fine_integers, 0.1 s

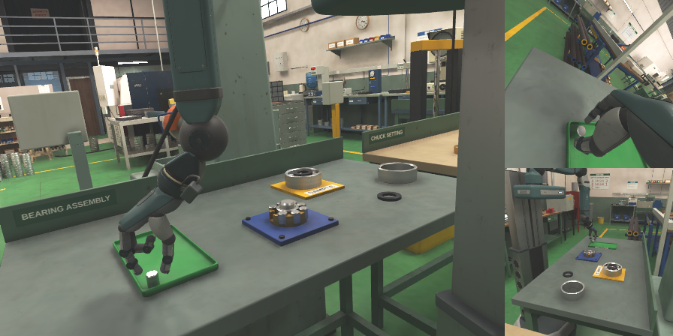R 207 474 42, 0 0 -100, 33 95 0, 18, tips 15 24 125, 16 70 126, 6 44 74. Base. Camera -348 425 318, 94 -24 -23, -27 -96 -9
20688,47370,4214,-5179,-30985,17,1759,1523,2419,12457,1553,6997,12584,642,4359,7376,0,0,0

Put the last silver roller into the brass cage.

20771,47511,3295,-5199,-30998,8,1126,1523,3019,12457,1553,6397,12584,639,4371,7390,-9,0,-2
